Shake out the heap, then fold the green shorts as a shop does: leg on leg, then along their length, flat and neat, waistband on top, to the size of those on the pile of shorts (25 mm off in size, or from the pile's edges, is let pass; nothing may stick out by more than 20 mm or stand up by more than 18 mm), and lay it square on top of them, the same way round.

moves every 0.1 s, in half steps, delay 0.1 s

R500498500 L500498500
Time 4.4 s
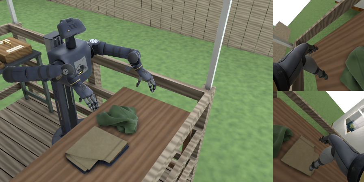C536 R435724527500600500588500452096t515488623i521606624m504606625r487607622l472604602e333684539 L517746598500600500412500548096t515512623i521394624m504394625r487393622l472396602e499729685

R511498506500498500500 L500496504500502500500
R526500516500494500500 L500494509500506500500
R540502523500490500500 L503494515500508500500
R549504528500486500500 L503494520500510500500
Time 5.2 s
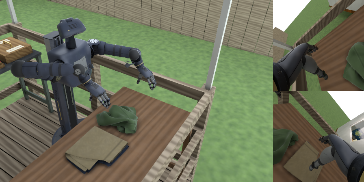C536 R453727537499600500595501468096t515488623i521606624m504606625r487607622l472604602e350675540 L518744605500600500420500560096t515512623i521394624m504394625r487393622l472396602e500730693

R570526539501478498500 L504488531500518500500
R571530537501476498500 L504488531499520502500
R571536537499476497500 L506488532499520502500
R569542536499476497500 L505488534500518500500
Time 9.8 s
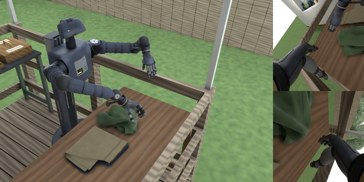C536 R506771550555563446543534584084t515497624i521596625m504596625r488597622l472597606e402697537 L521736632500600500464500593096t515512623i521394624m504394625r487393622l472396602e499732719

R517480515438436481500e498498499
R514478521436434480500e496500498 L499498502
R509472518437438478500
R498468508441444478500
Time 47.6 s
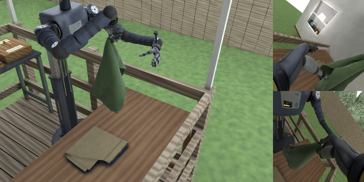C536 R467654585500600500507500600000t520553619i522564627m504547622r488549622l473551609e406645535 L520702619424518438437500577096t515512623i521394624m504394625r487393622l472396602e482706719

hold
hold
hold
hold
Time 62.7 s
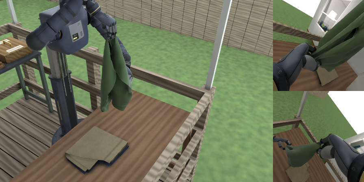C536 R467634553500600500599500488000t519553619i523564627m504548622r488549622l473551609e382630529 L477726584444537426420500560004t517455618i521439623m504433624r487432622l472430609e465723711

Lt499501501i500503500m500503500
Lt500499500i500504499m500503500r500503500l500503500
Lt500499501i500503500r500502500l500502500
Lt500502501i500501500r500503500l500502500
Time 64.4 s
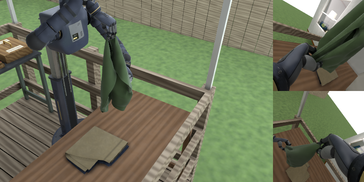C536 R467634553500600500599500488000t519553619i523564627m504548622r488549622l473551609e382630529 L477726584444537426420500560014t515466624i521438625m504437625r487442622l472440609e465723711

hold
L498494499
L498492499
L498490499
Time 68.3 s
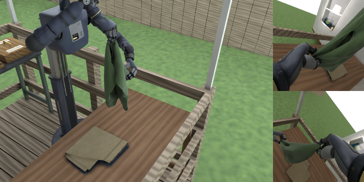C536 R467640553500600500599500483000t519553619i523564627m504548622r488549622l473551609e380633528 L487722599451556433419499559000t517456622i522441625m505443624r487447622l472446609e472715723

R501526498500506500500 L530484547517500489500e524464533
R503530499500506500500 L530484547518500487500e523464530
R503532499500506500500 L531484545518500487500
R503534499500506500500e489512494 L532482546518498487500
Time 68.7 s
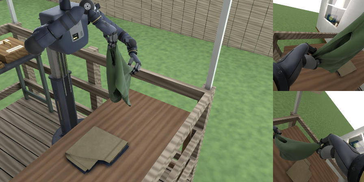C536 R468647553500600499598500478000t519553619i523564627m504548622r488549622l473551609e379636527 L493720610457568441419499558000t517456622i522441625m505443624r487447622l472446609e477707730

R501538498500506500500e489514494 L532478546518498487500
R500540500500506500500e491514495 L531476543520500488500
R501540498500506500500 L531474541521500486500
R504540497501506498500 L528474537521498486500
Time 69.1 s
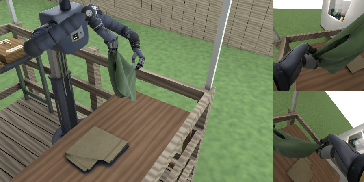C536 R468656553500600499597500474000t519553619i523564627m504548622r488549622l473551609e377638526 L501716620465580451418499557000t517456622i522441625m505443624r487447622l472446609e481700734

R504544497500506500500 L527474534521498486500
R503544499500506500500 L526474532520500488500
R503544499500506500500 L525472529518500487500
R503544499500506500500 L523472525518498487500
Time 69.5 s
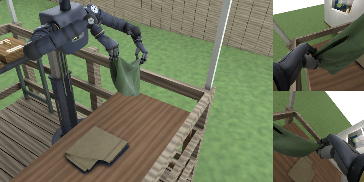C536 R469667552500600499595500470000t519553619i523564627m504548622r488549622l473551609e376643525 L507712628474589464417499556000t517456622i522441625m505443624r487447622l472446609e485693735

R503544499501506498500 L520470522518498487500
R502544496501506498500 L518470518518500487500
R501542498500506500500 L515472515518500487500
R503542499500506500500e496508498 L512474511517500489500
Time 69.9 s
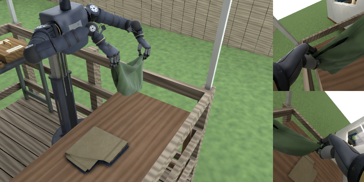C536 R470677552500600500594500465000t519553619i523564627m504548622r488549622l473551609e376647524 L512706633484596476417500556000t517456622i522441625m505443624r487447622l472446609e489688733

R503540499500506500500e496508498 L511474508517498489500i497525489
R503536499500506500500 L512474506514498490500
R501534498 L509476505514500491500
R501532498500504500500 L506480501514500491500r500501500
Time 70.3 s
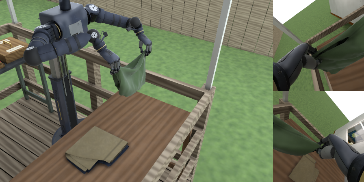C536 R471686551500600500592500461000t519553619i523564627m504548623r488549622l473551609e376649524 L515701635492599488416500555000t517456622i522441626m505443624r487447622l472446609e492684729

R501530498 L504480500512498490500
R503524499501504498500 L504482500511498492500
R500522500 L503484499510500494500
R500518500500502500500 L503486499507500495500
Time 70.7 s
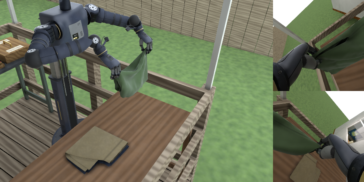C536 R471693551500600500591500459000t519553619i523564627m504548623r488549622l473551609e376652524 L517698635498600497416500554000t517456622i522441626m505443624r487448622l472446609e494681725

R500514500 L503488499506500497500
R500508500500502500500 L501492498504500497500
hold
L499496502
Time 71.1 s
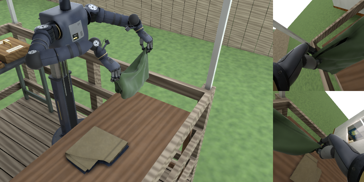C536 R471696551500600500591500458000t519553619i523564627m504548623r488549622l473551609e376653524 L517696635500600500416500554000t517456622i522441626m505443624r487448622l472446609e495680723

hold
hold
hold
hold
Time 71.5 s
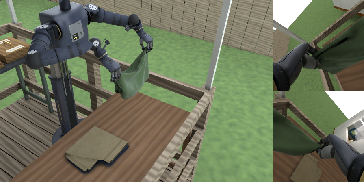C536 R471696551500600500591500458000t519553619i523564627m504548623r488549622l473551609e376653524 L517696635500600500416500554000t517456622i522441626m505443624r487448622l472446609e495680723

hold
hold
hold
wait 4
R501502503 L501490503503500499500
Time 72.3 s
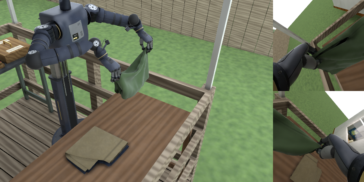C536 R471696551500600500591500458000t519553619i523564627m504548623r488549622l473551609e376653524 L517696635500600500416500554000t517456622i522441626m505443624r487448622l472446609e495680723

R503506506497500501500 L504482505504500497500
R504510509 L506474505504500497500
R506512510496500503500 L505468507506500497500
R508516511495500502500 L505462507507500495500
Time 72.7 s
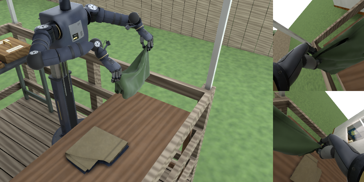C536 R472699553499600498591500458000t519553619i523564627m504548623r488549622l473551609e379654524 L518692637502600504416500554000t517456622i522441626m505443624r487448622l472446609e496677722

R510518512495500502500 L505458507507500495500
R509520514495500502500 L506454505509500496500
R509522514494500503500 L504450505510500494500
R510524516494500503500 L502448501510500494500e511460479
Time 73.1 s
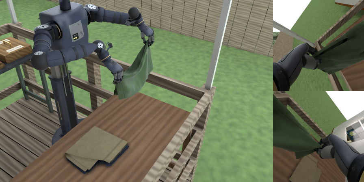C536 R474704555497600493591500458000t519553619i523564627m504548623r488549622l473551609e384655525 L520682638507599510416500554000t517456622i522441626m505443624r487448622l472446609e498672718

R511526517494500503500 L499446497510500494500e511450483
R511526517494500503500 L499446493511500492500e510442480
R511524517494502503500 L498448490511500492500e508440477
R510524514492500503500 L497450489510500494500e506440480
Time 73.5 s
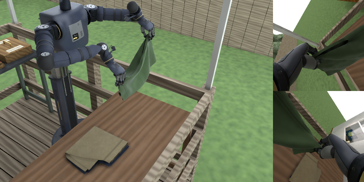C536 R477710559494599489591500458000t519553619i523564627m504548623r488549622l473551609e391657527 L520672637512598518416500554000t517456622i522441626m505443624r487448622l472446609e500660714

R510524514493500501500 L495454488510500494500e502440483
R509522514495500502500 L494458486510500494500e500444482
R509518514495500502500 L492460485507500495500e498448478
R507516513495500502500 L492466485506500497500e497456480
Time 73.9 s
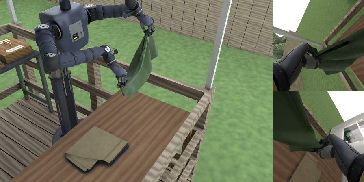C536 R479715561493598484591500458000t519553619i523564627m504548623r488549622l473551609e396659530 L519663634516596525416500554000t517456622i522441626m505443624r487448622l472446609e500647709

R506516510496500503500 L491472486506500497500e496464478
R505512507496500503500 L493476487505500496500e496470482
R503508506 L496482491504500497500e496474491
L497488496
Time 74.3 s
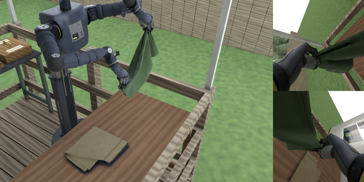C536 R481719563491598481591500458000t519553619i523564627m504548623r488549622l473551609e399661531 L518658632518594529416499554000t517456622i522441626m505443624r487448622l472446609e500640706

L498494499
hold
hold
hold
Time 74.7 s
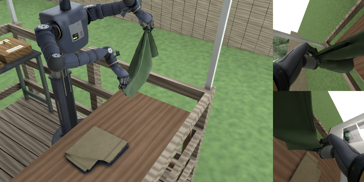C536 R481719563491598481591500458000t519553619i523564627m504548623r488549622l473551609e400661531 L518658632518594529416499554000t517456622i522441626m505443624r487448622l472446609e499640706

hold
R500450500e501472498 L498448499e487448502
R500400500e499448497 L497398501e470396505
R497370501e498438499 L496366503e455376504
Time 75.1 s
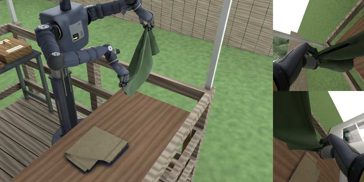C536 R481709563491598481591500458000t519553619i523564627m504548623r488549622l473551609e399655531 L519648631518594529416499554000t517456622i522441626m505443624r487448622l472446609e496629706

R494390503 L494388503e455398504
R497522501 L497520501e488476519
R503638499 L503638499e521546529
R508538497 L510538498500500500500e507514508
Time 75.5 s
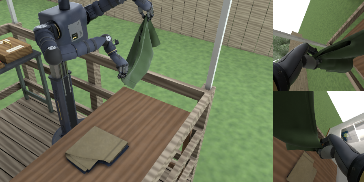C536 R479710563491598481591500458000t519553619i523564627m504548623r488549622l473551609e399656531 L517649632518594529416500554000t517456622i522441626m505443624r487448622l472446609e493621709

R507388499 L510388498e477452484
R495466502 L495464502m500511495e493486496
R484608505 L479606505e523550516
R492528503 L492526503e507516504
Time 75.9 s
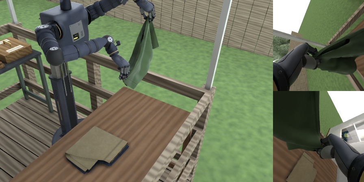C536 R480710563491598481591500458000t519553619i523564627m504548623r488549622l473551609e400656531 L517649632519594529416500554000t517456622i522441626m504443624r487448622l472446609e493621710

R507386499 L508386497t504466478e476452481
R505470498 L504470500e496488495
R495630502 L494630503e527558521
R495636502 L496636503
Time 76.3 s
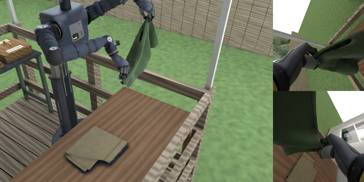C536 R480712563491598481591500458000t519553619i523564627m504548623r488549622l473551609e400656531 L518651632519594529416500554000t518456622i522441626m504443624r487448622l472446609e494622710

R502554501 L503554499
hold
hold
hold
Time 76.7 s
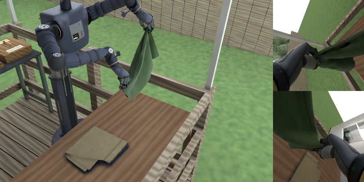C536 R481719563491598481591500458000t519553619i523564627m504548623r488549622l473551609e400660531 L519658631519594529416500554000t518456622i522441626m504443624r487448622l472446609e495625711

hold
hold
hold
hold
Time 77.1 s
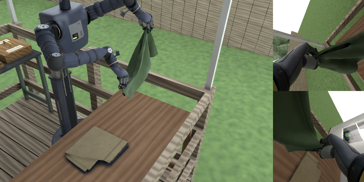C536 R481719563491598481591500458000t519553619i523564627m504548623r488549622l473551609e400660531 L518658631519594529416500554000t518456622i522441626m504443624r487448622l472446609e495625711

hold
Li497526488
hold
L500496500
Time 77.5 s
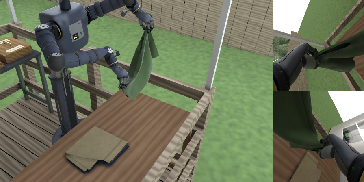C536 R480719563491598481591500458000t519553619i523564627m504548623r488549622l473551609e400660531 L518658631519594529416500554000t517456622i521441626m504444624r487448622l472446609e495625711

hold
hold
hold
hold
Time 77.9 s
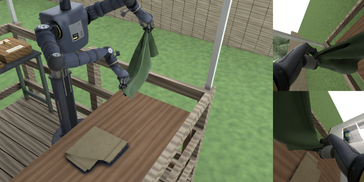C536 R481719563491598481591500458000t519553619i523564627m504548623r488549622l473551609e400660531 L518658631518594529416500554000t517456622i521441626m504444624r487448622l472446609e495625711

hold
hold
hold
hold
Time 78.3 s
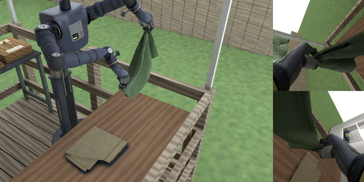C536 R481719563491598481591500458000t519553619i523564627m504548623r488549622l473551609e400660531 L518658631519594529416500554000t517456622i521441626m504444624r487448622l472446609e495625711

hold
hold
hold
hold
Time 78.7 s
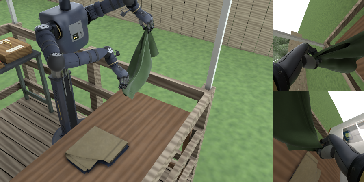C536 R480719563491598481591500458000t519553619i523564627m504548623r488549622l473551609e400660531 L518658631519594529416500554000t517456622i521441626m504444624r487448622l472446609e495625711

hold
hold
hold
hold
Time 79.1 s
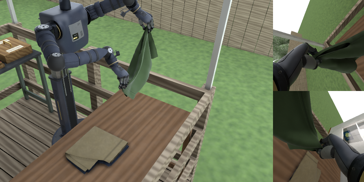C536 R481719563491598481591500458000t519553619i523564627m504548623r488549622l473551609e400660531 L518658631519594529416500554000t517456622i521441626m504444624r487448622l472446609e495625711

hold
hold
hold
hold
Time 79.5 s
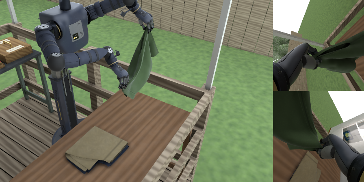C536 R481719563491598481591500458000t519553619i523564627m504548623r488549622l473551609e400660531 L518658631519594529416500554000t517456622i521441626m504444624r487448622l472446609e495625711

hold
hold
hold
hold
